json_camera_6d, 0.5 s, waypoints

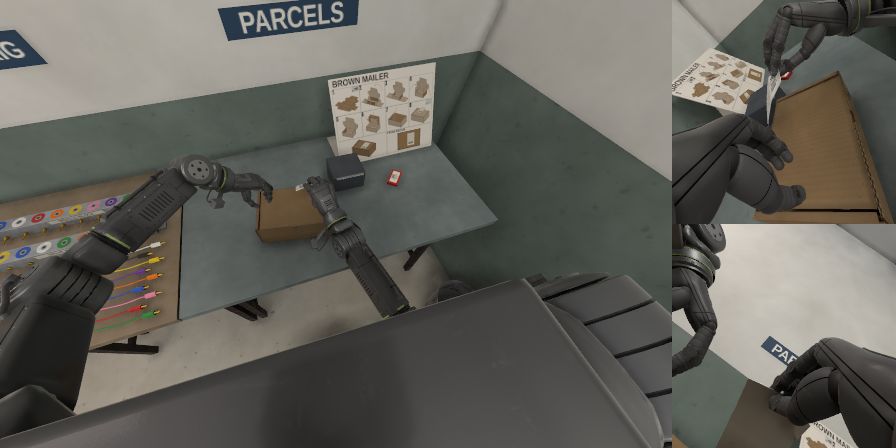R -80 -107 634, -48 -50 73, -18 -75 -63, 0, tips 13 34 104, 20 42 105, 4 42 106, -10 40 102, -23 40 92. L -217 -65 660, 8 53 84, -81 52 -25, 26, tips 12 -20 105, 17 -58 105, 4 -58 105, -10 -59 102, -23 -61 92. Base. Head -16 58. Camera 663, 0 -52 -85
{"right": {"position": [-0.080, -0.107, 0.634], "rotation": [-0.861, 0.433, -0.268, -0.181, -0.752, -0.634], "gripper": 0.000, "thumb": [0.013, 0.034, 0.104], "index": [0.020, 0.042, 0.105], "middle": [0.004, 0.042, 0.106], "ring": [-0.010, 0.040, 0.102], "little": [-0.023, 0.040, 0.092]}, "left": {"position": [-0.217, -0.065, 0.660], "rotation": [0.575, 0.665, -0.476, -0.814, 0.523, -0.253], "gripper": 0.026, "thumb": [0.012, -0.020, 0.105], "index": [0.017, -0.058, 0.105], "middle": [0.004, -0.058, 0.105], "ring": [-0.010, -0.059, 0.102], "little": [-0.023, -0.061, 0.092]}, "base": [0.000, 0.000, 0.000], "head": [-0.273, 1.020]}

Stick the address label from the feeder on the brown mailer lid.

{"right": {"position": [-0.111, -0.081, 0.628], "rotation": [-0.872, 0.416, -0.256, -0.175, -0.754, -0.633], "gripper": 0.000, "thumb": [0.015, 0.048, 0.098], "index": [0.017, 0.032, 0.101], "middle": [0.004, 0.037, 0.103], "ring": [-0.010, 0.040, 0.101], "little": [-0.023, 0.040, 0.092]}, "left": {"position": [-0.217, -0.065, 0.660], "rotation": [0.575, 0.665, -0.475, -0.814, 0.523, -0.253], "gripper": 0.025, "thumb": [0.012, -0.020, 0.105], "index": [0.017, -0.057, 0.105], "middle": [0.003, -0.059, 0.105], "ring": [-0.011, -0.059, 0.102], "little": [-0.023, -0.062, 0.092]}, "base": [0.000, 0.000, 0.000], "head": [-0.273, 1.020]}
